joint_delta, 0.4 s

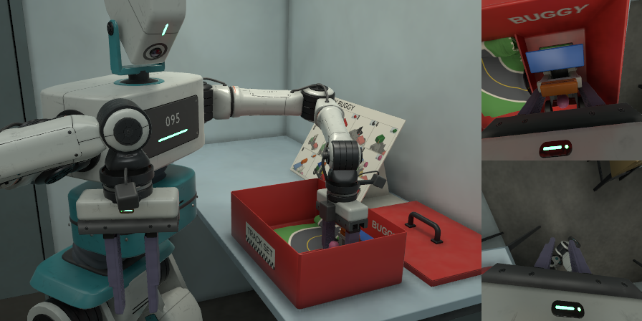R joints 131 81 -112 131 -73 100 109, 311 -331 965, 0 0 -100, -85 -52 0, 36. L joints 88 39 -99 101 -94 80 -66, 459 165 809, 1 0 -100, 77 -64 1, 72. Torso joints 306. Base. Camera 736 -811 1375, -45 84 -30, 88 47 -1

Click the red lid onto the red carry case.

L504501502502503504500510
